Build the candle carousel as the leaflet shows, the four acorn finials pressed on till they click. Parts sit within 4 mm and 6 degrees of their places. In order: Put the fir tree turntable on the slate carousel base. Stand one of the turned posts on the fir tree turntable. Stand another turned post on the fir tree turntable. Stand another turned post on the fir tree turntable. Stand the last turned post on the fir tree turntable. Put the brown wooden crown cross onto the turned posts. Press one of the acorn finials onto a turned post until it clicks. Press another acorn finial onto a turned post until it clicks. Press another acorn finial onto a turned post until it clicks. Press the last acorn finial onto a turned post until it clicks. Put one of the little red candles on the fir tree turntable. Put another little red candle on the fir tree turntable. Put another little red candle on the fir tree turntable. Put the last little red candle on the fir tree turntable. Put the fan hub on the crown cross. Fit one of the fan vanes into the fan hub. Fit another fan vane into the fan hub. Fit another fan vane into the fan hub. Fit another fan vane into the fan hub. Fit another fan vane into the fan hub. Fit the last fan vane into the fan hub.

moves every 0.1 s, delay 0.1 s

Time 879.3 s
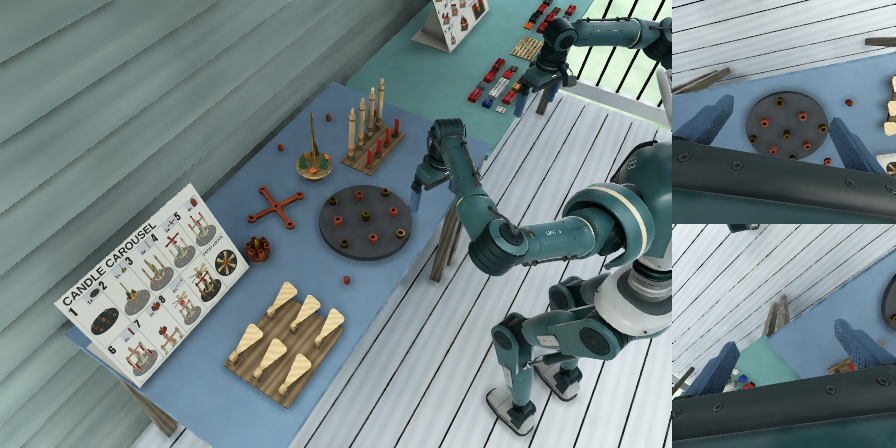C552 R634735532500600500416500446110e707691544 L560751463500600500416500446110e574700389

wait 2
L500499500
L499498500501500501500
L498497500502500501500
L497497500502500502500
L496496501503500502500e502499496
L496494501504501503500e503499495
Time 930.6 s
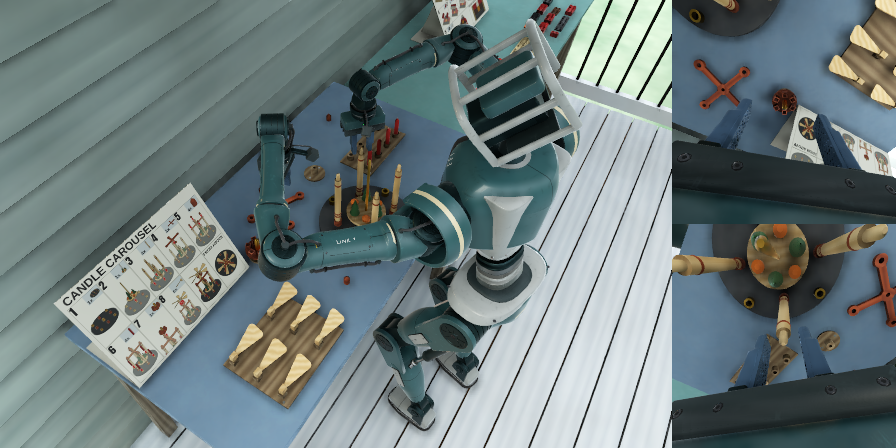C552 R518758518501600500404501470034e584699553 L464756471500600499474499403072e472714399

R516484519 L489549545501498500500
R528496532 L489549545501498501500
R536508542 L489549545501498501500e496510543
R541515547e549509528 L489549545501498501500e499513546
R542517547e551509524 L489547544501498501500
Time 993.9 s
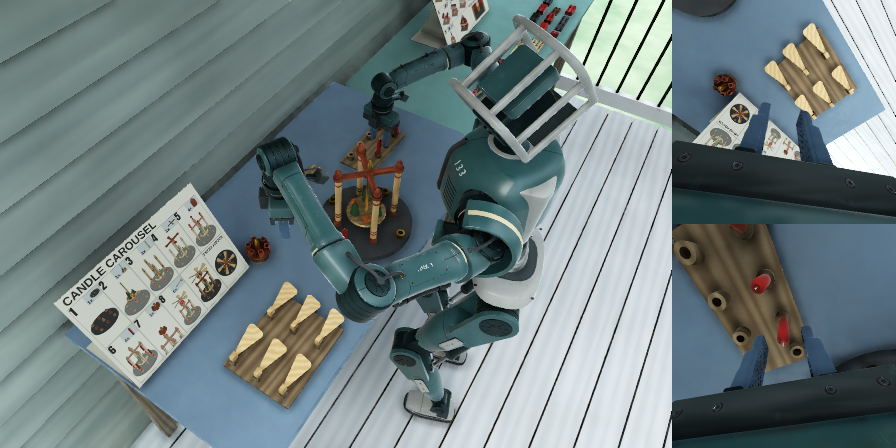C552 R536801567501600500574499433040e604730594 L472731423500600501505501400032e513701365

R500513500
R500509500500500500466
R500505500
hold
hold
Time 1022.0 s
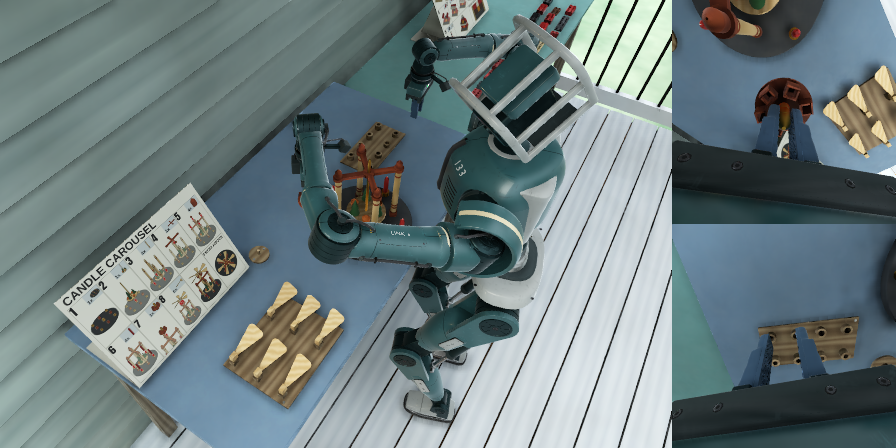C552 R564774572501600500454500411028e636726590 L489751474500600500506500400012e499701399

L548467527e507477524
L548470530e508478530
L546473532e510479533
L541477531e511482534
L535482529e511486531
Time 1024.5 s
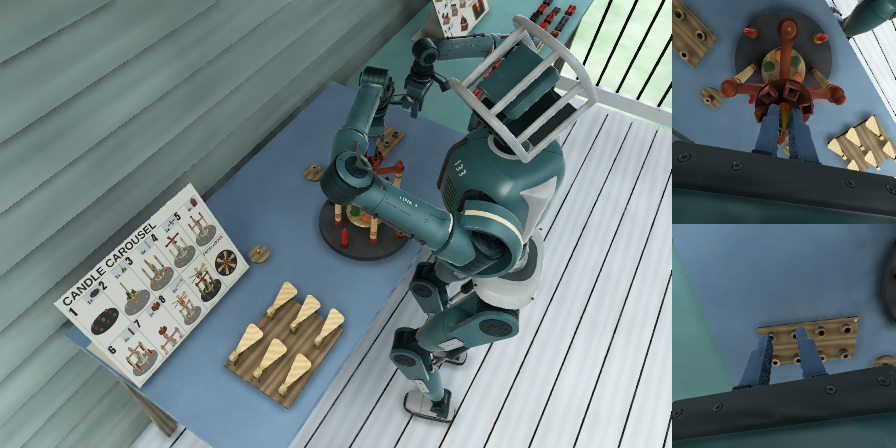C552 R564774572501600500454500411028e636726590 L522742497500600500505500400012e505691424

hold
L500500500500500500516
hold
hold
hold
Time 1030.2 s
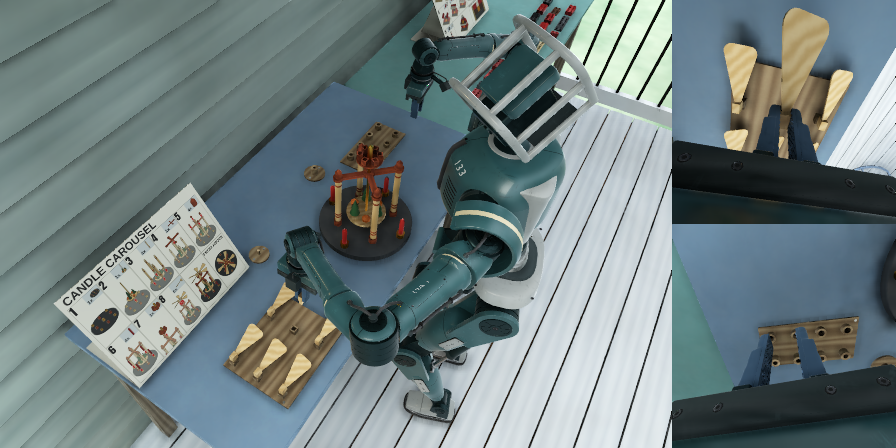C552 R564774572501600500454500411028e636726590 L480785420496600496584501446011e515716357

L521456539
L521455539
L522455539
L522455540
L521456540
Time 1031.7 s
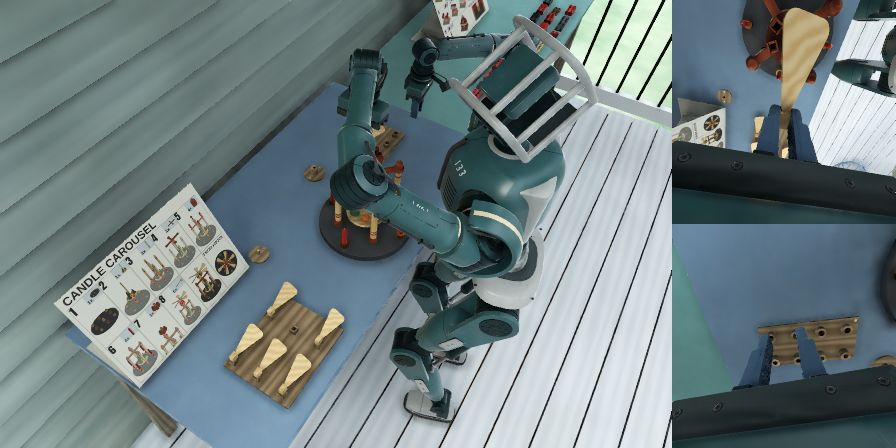C552 R564774572501600500454500411028e636726590 L517720487498600496584500446011e512678419

L522521541
L515530528
L508529515
L503523506
L500514502
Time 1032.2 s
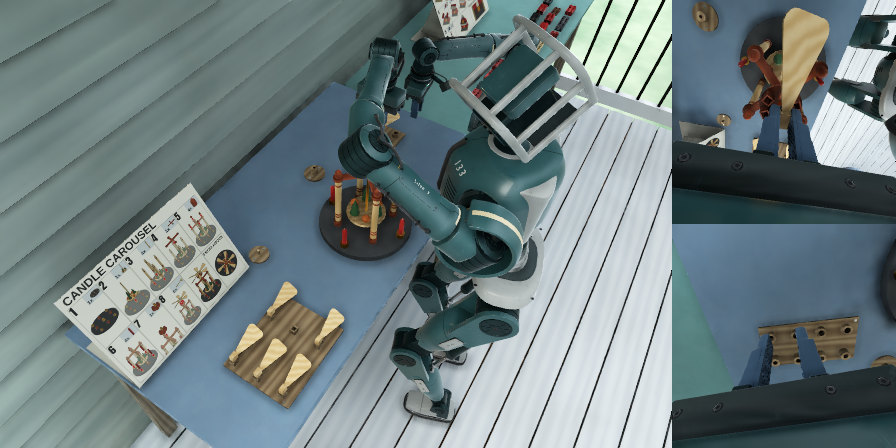C552 R564774572501600500455500411028e636726590 L526732504498600496584500446011e513682432

L500508500e500499500
Le502497499
hold
hold
hold
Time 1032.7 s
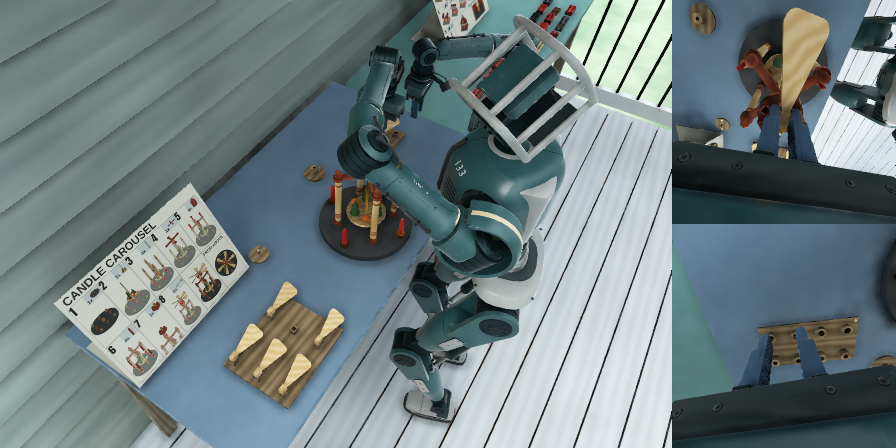C552 R564774572501600500454500411028e636726590 L526735504498600496584500445011e514681432

L499503499
L499506498
L500508498
L500507499
L500507500
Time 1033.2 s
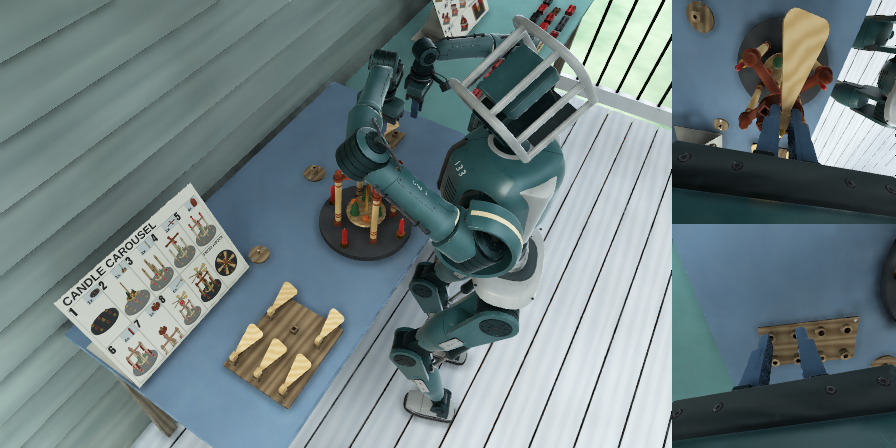C552 R564774572501600500454500411028e636726590 L526737503498600496584500445011e513682432

L499508500501500500500
L499509500501500499500
L500508500501499499500
hold
L500502500
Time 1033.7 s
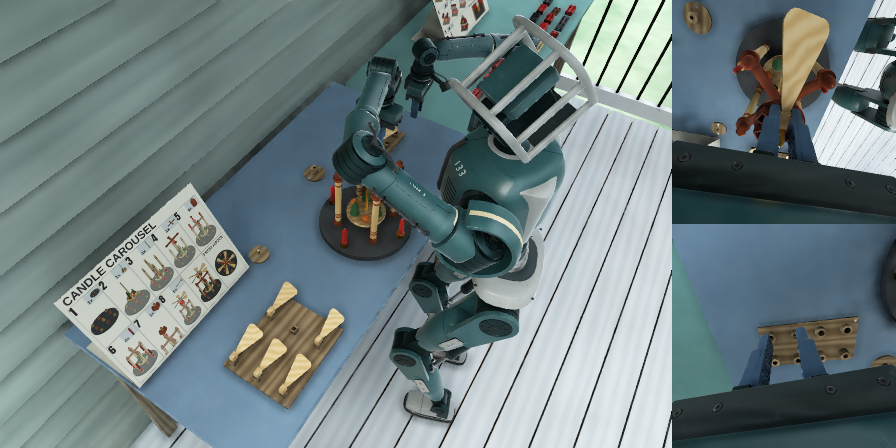C552 R564774572501600500454500411028e636726590 L525741504499600497584500446011e511684431

hold
hold
L500500500500500500510
L500500500500500500509
hold
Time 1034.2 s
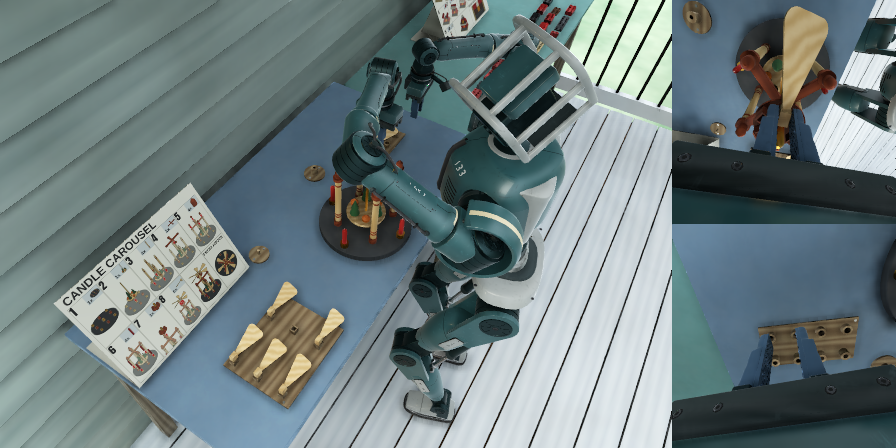C552 R564774572501600500454500411028e636726590 L525741503498600497584500446020e511684431

hold
L500499500
L500493500
L500486500
L499478499
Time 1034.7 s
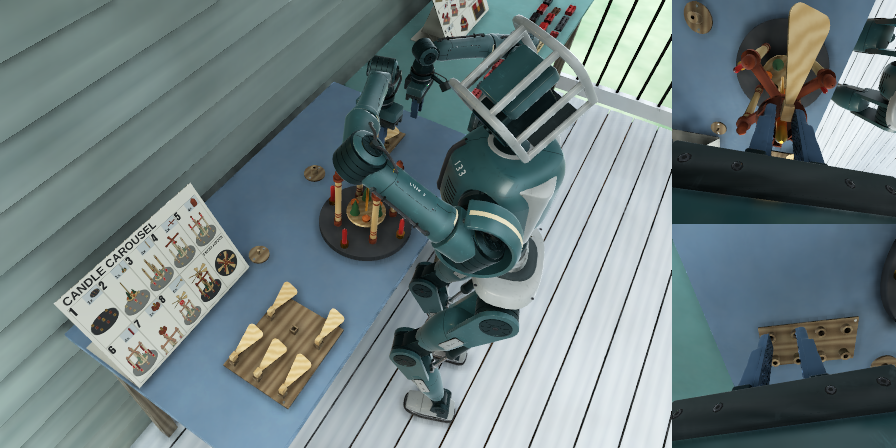C552 R564774572501600500454500411028e636726590 L525739503499600497584500446020e512683431

L497475496500500500512
L489482487
L480495476
L472511465
L467523459
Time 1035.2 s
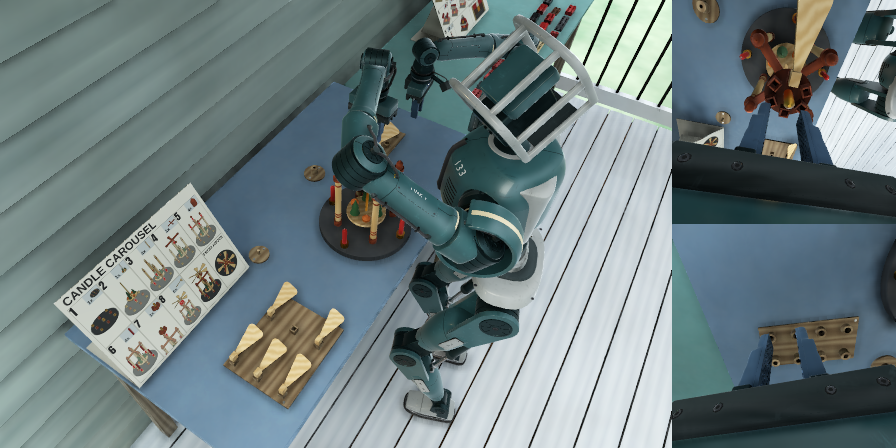C552 R564774572501600500454500411028e636726590 L518733494498600498584500446032e509683421

L466530457e485516456
L467533458e488517457
L468534459e490520459
L468535459e493522460
L467535459499500501500
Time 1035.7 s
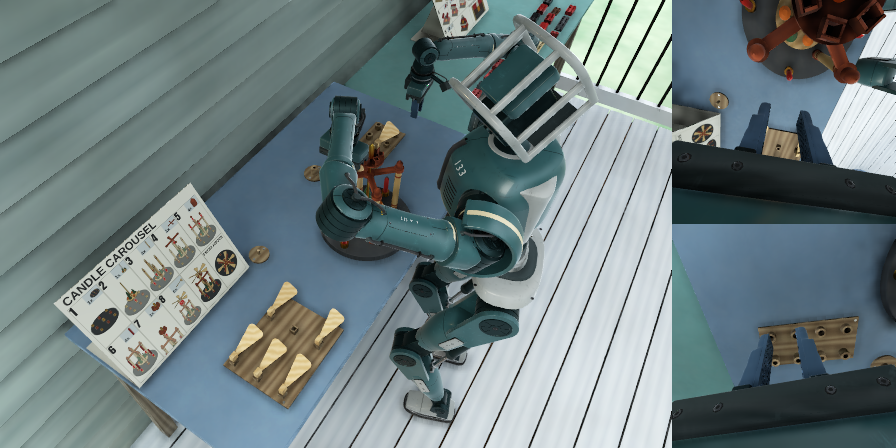C552 R564774572501600500454500411028e636726589 L500751471498600498584500446032e503693398

L467534458
L468534459
L467535459
L467535459e505520469
L467534458e506518473
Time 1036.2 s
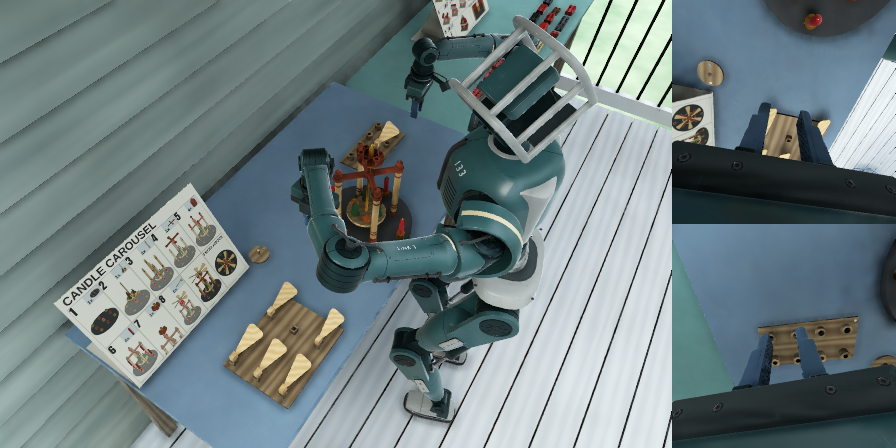C552 R564774572501600500454500411028e636726589 L482770449498600497584500446032e503705379

L468534458e507518475
L468534459
L468534459
L468534460
L472531464
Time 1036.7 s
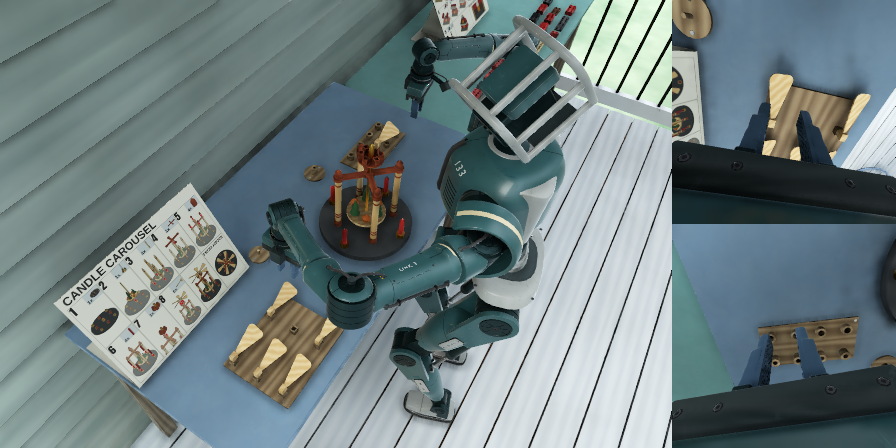C552 R564774572501600500454500411028e636726590 L465788426498600496584500446032e507715368

L476526470
L483520479
L490516487
L495510494
L498506498
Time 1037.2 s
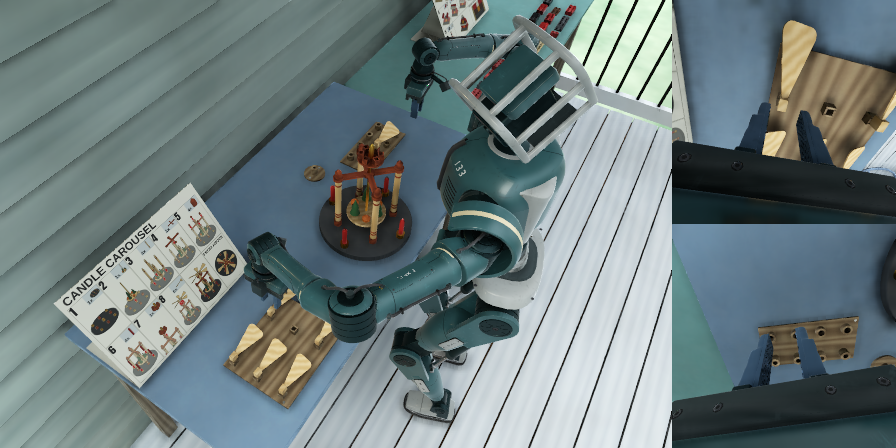C552 R564774572501600500454500411028e636726590 L457798416498600496584500446032e508720366

hold
L500501500
hold
L500500500
L500501500
L500506500499501500500
L499512500
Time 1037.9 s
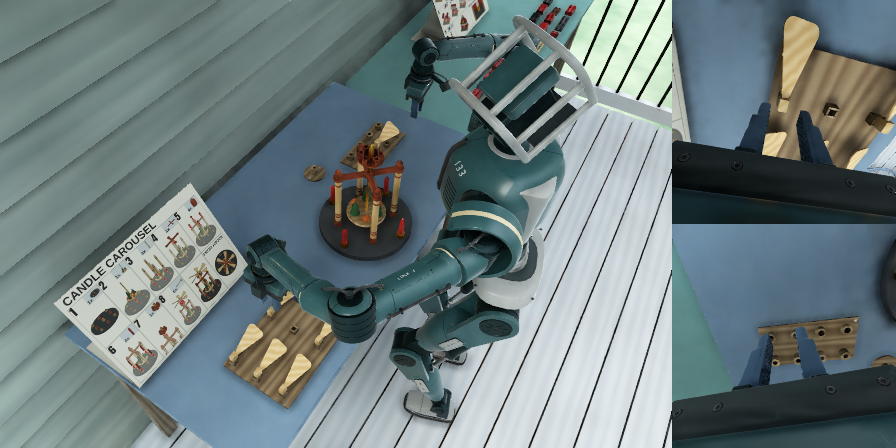C552 R564774572501600500455500411028e636726590 L457800416497600496584500446032e507721366

L499517500e496503506
L500518499500500500494
L500515499
L500511500500500500472
L500506500
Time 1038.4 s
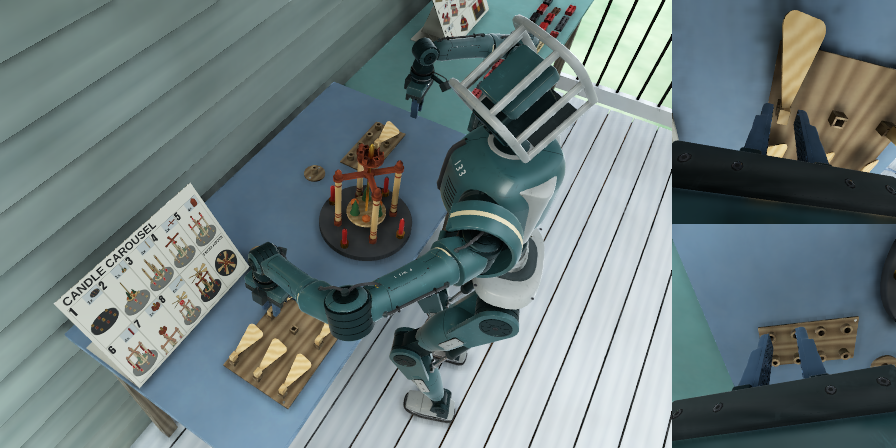C552 R564774572501600500455500411028e636726590 L457808415497600495584500446021e506723368

hold
hold
L500499500
L500493500
L500486501500499500500
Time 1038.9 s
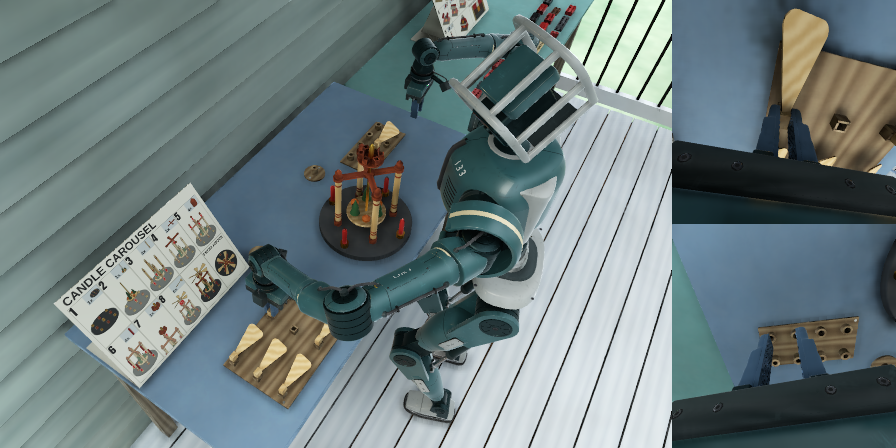C552 R564774572501600500454500411028e636726590 L457808415497600495584499445011e506723368

L502480503500496500500
L506477506500492500500
L511477513500484500500
L516478519500477500500
L519477524500472500500
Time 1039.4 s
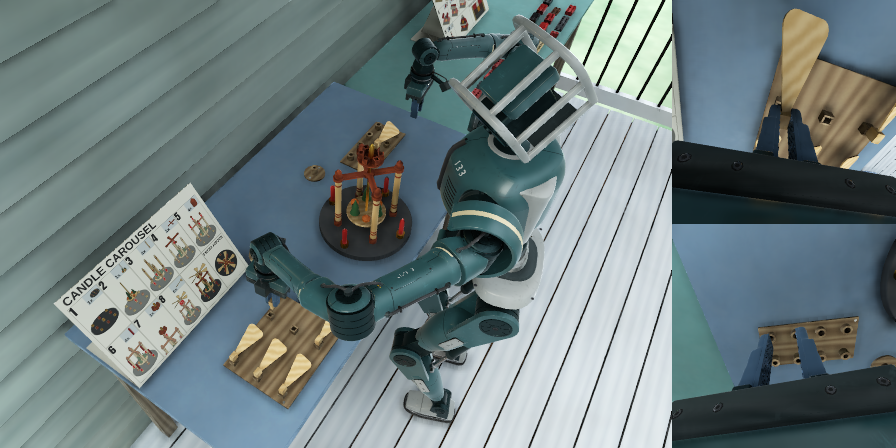C552 R564774572501600500454500411028e636726590 L460797420498600495592500461011e507719368

L521476525500469500500e497486508
L522476526500468500500
L522476526500467500500
L522476526500467500500
L522476526500468500500
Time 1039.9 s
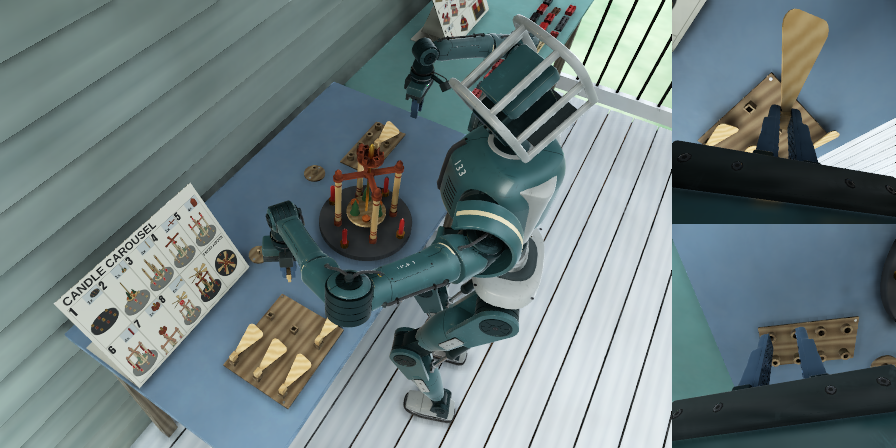C552 R564774572501600500454500411028e636726590 L471785433500600495598501517011e505712372

L521476526500468499500
L521476525500467499500e497485514
L521476526500467500500e498482515
L522476526500468500500e499482515
L522476526500468500500e499483516
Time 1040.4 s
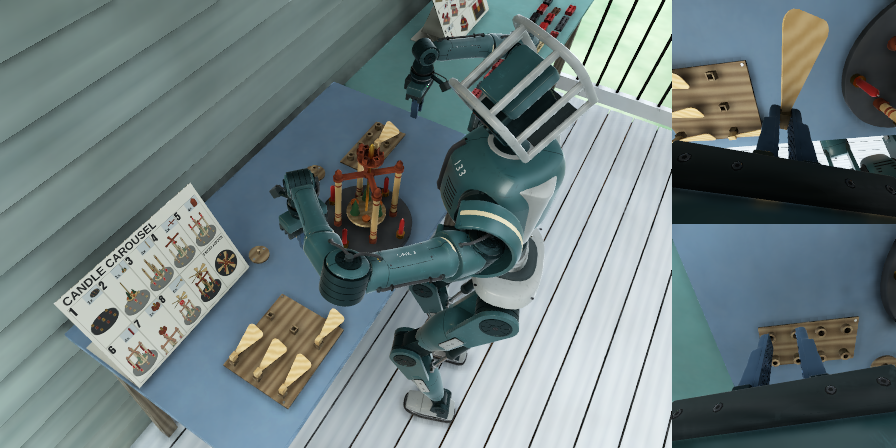C552 R564774572501600500454500411028e636726590 L483772448503600496572500570011e503704380

L521476526500467500500e499484517
L521476526500467500500e500483518
L521476526500468500500e502480518
L522476526500468500500e504478519
L522476526500468500500
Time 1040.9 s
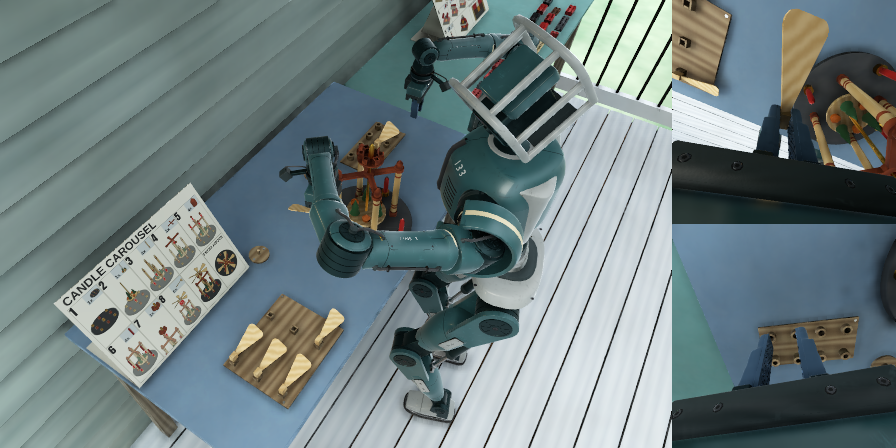C552 R564774572501600500454500411028e636726590 L494759462505600499521500598011e504694390

L521476526500468500500
L521476526500468500500
L521476526501467500500
L521476526501467500500
L521476526500468500500
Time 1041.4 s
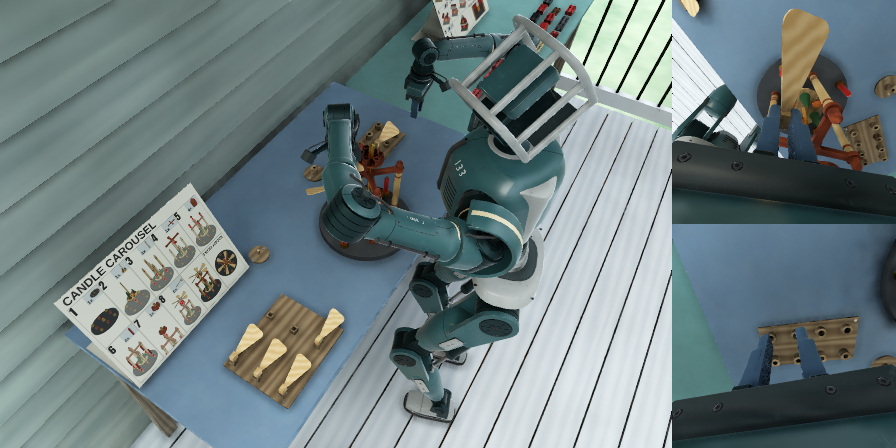C552 R564774572501600500454500411028e636726590 L506745476504600503462499593011e508682401

L520476526500469500500
L518478524500471500500
L516482520500475499500
L512489515500481499500
L508495510501487500500
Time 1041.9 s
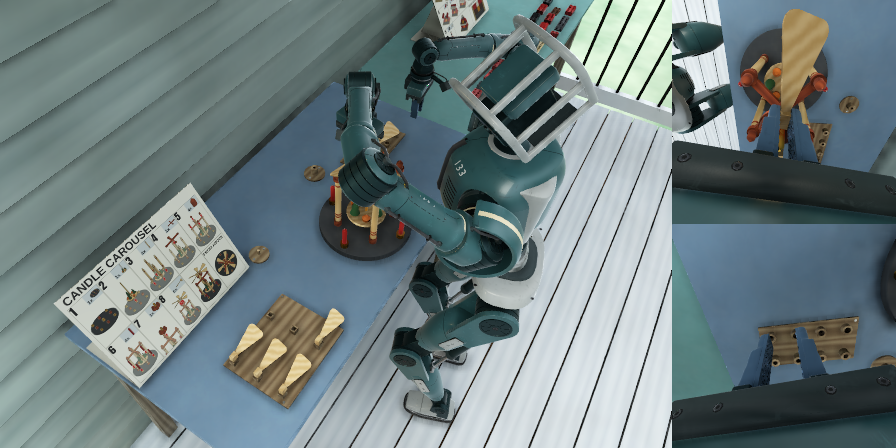C552 R564774572501600500454500411028e636726590 L515734488504600504422500562011e516673412

L504500505501493500500
L502504502
hold
hold
hold
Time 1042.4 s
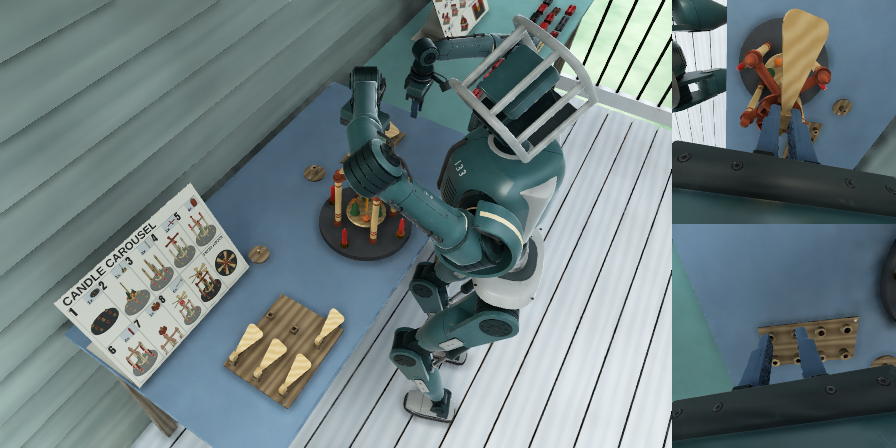C552 R564774572501600500455500411028e636726590 L517735490503600506416500555011e516672413

L501503501500499501500
L502506502
L502507502
L501507501e501499502
L500508499
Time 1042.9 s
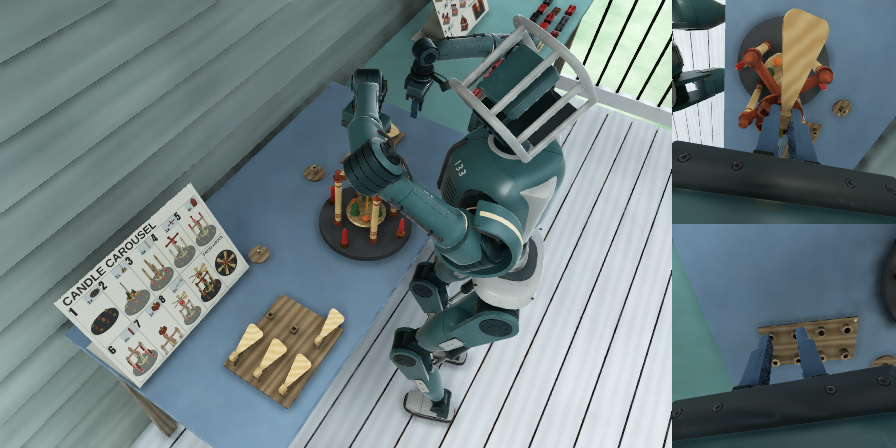C552 R564774572501600500454500411028e636726590 L518737491502600505416499554011e516672414

L500508499499500500500
L499509499499500501500
L498508499499500501500
L498505499
hold
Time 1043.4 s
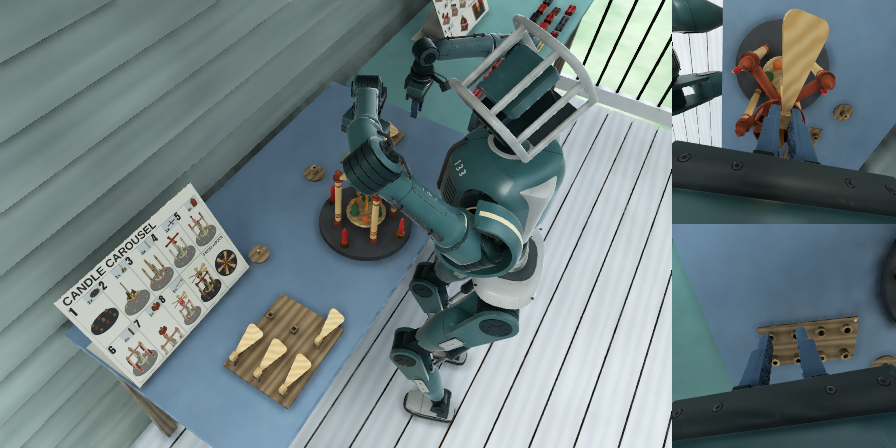C552 R564774572501600500454500411028e636726590 L517741491502600504416499554011e516673414

hold
hold
L500500500500500500510
L500500500500500500509
hold
hold
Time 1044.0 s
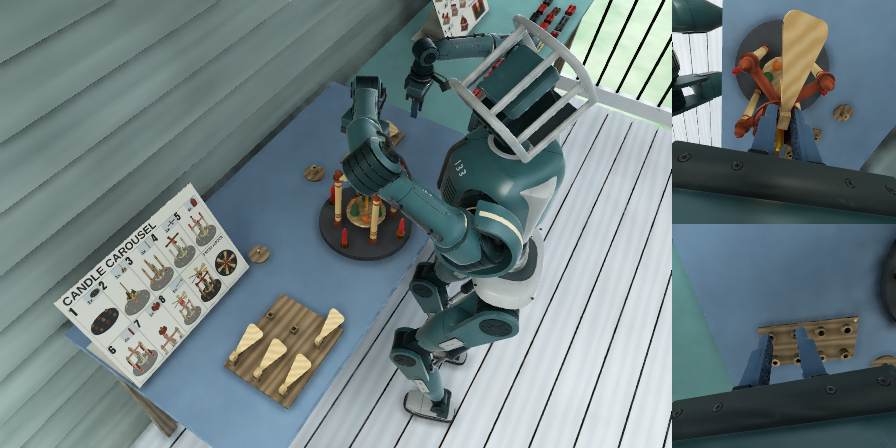C552 R564774572501600500454500411028e636726590 L517741491502600504416499554020e516673414

L500496500
L500489499
L499483497500502500500
L498479494500505500500
L497480488500511500512
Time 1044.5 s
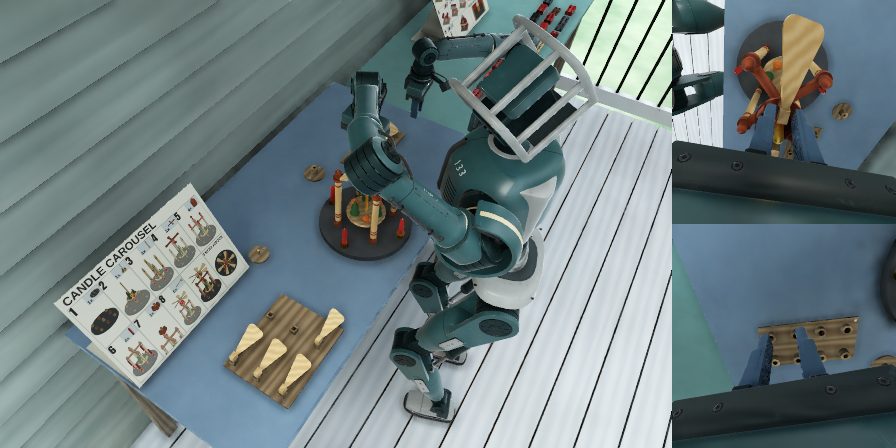C552 R564774572501600500454500411028e636726590 L517736490502600504417499556020e517672412

L494484480500519500500
L492490473500526500500
L490494469500530500500
L490497467500532500500
L490501466499533500500
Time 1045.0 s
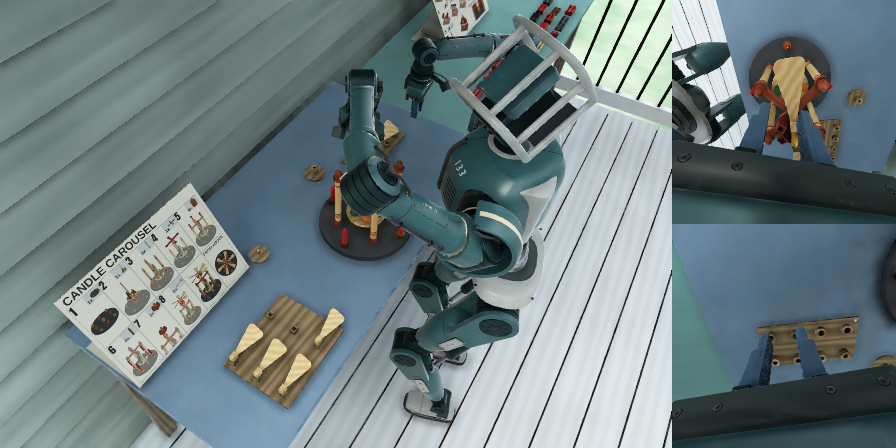C552 R564774572501600500455500411028e636726589 L513730477503600504447498585032e513676398

L491505466499533500500
L490510467499532500500
L490514467500532499500e496519471
L490519467500532499500
L490523466499532500500
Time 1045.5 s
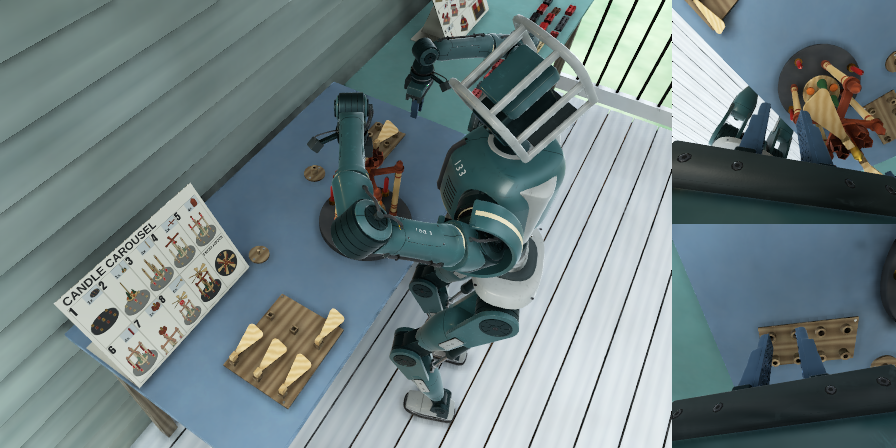C552 R564774572501600500454500411028e636726589 L508734459504600501504499600032e510687382

L490527467499533500500
L490530467500533500500
L490533467500532500500
L490534466499532500500
L490534467499533500500e510524472
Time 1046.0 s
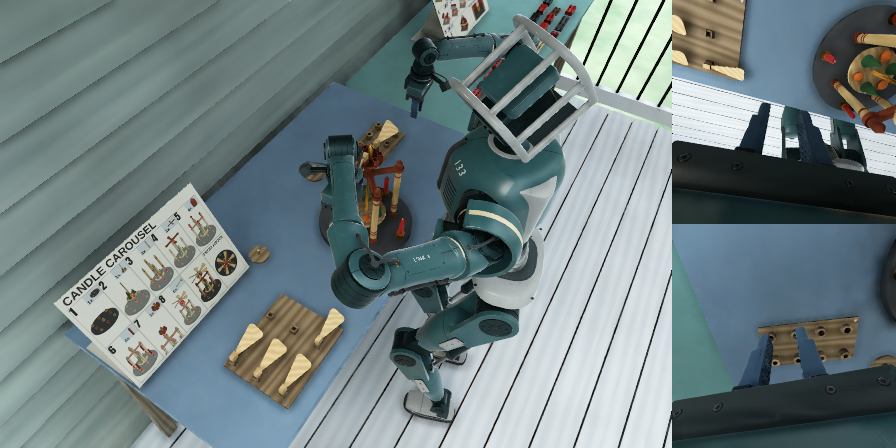C552 R564774572501600500454500411028e636726589 L503750441504600498559499581032e511702366

L490534467500533500500e513523473
L490533467500533500500e515523473
L490533466500532500500
L489534467499532500500
L489534467499532500500
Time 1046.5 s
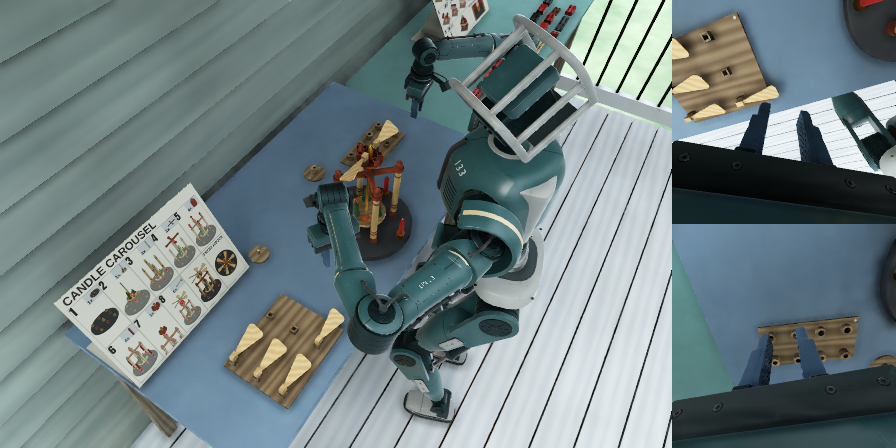C552 R564774572501600500454500411028e636726589 L497769423502600496594500533032e520714352

L490534467500533500500
L490534467500533500500
L490534467499533500500
L490532469499531500500
L491528472500528501500
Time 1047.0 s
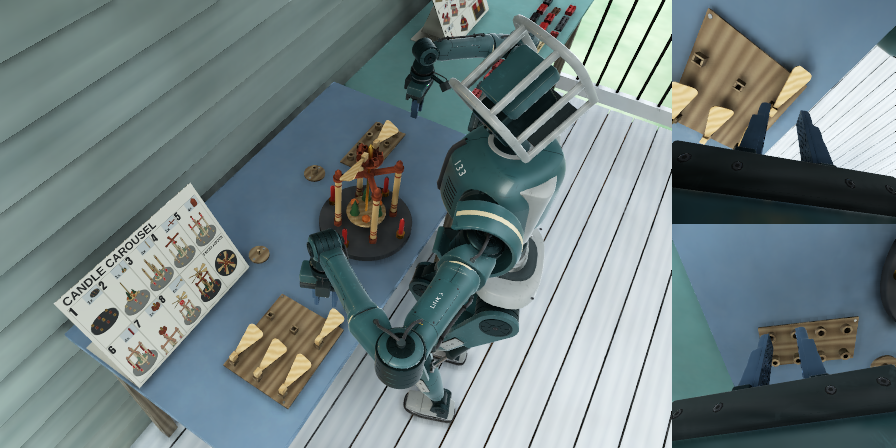C552 R564774572501600500454500411028e636726589 L492787405499600494597500474032e531723343

L493524477500522501500
L495520484500515500500
L496515491500509500500
L498509496500504500500
L499505499
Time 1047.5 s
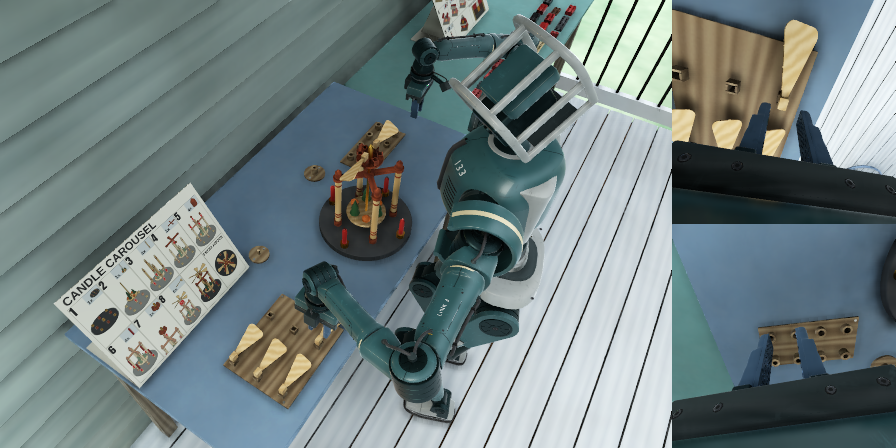C552 R564774572501600500454500411028e636726589 L489798395497600495584500447032e535725340

L500502500
hold
hold
L500506500
L500512500
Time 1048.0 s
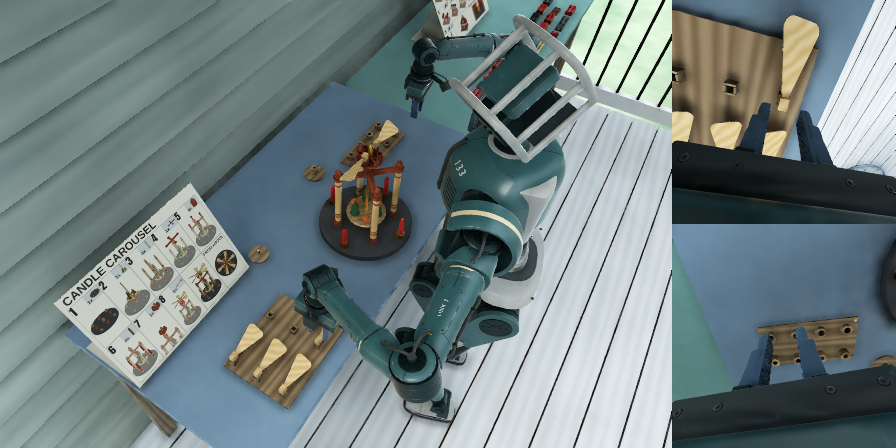C552 R564774572501600500454500411028e636726590 L489800395497600495584500446032e535726340

L500517500
L499519499500501500494
L499516499
L500511500500500500468
L500505500
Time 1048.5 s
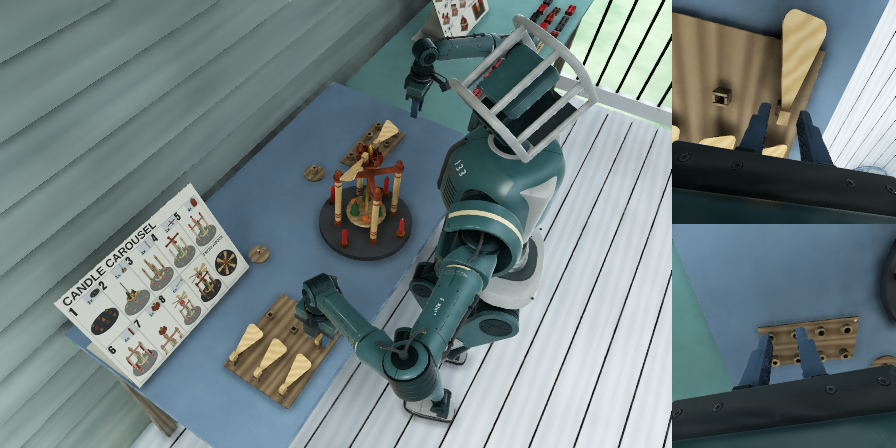C552 R564774572501600500455500411028e636726590 L488808395497600495584500446030e532727342

hold
L500500500
hold
hold
L500499500
L500494500
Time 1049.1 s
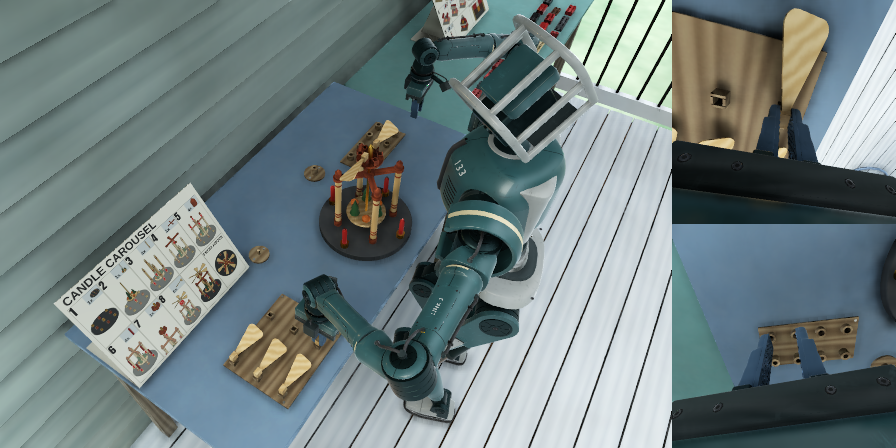C552 R564774572501600500454500411028e636726590 L488808395497600495584500446011e532727342

L500487502
L499480506500499500500
Re500501500 L497475514500497500500e493492505
L493472529500493500500e478488515
L488470544500489500500e465485526
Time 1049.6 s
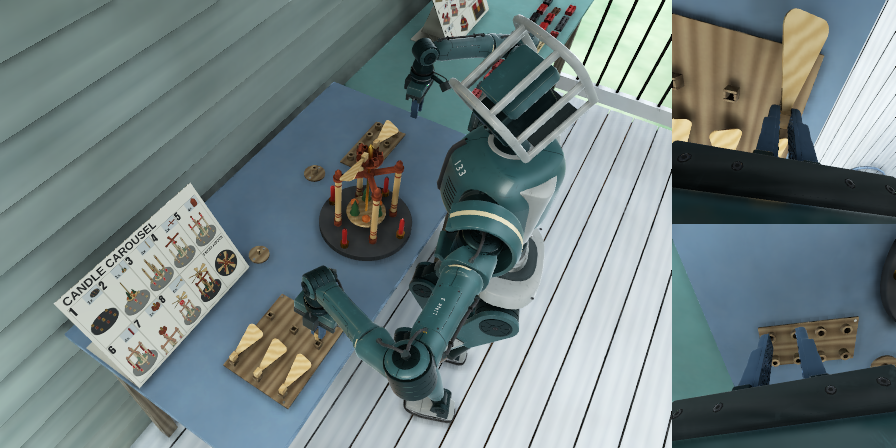C552 R564774572501600500455500411028e636726590 L488799399497600495586500449011e529724344

L486470552500488500500
L486469554500487500500
L486468555500487500500
L487468555500487500500
L491467556500486500500
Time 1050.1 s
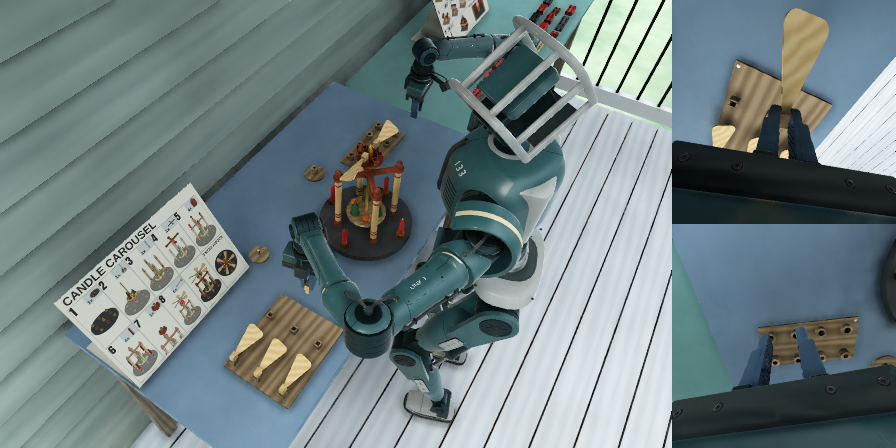C552 R564774572501600500454500411028e636726590 L480782427498600494595500470011e509715365

L495467556501486500500e478479547
L501466555501486501500
L507465554500485501500
L514465553500485500500
L519466551500486500500
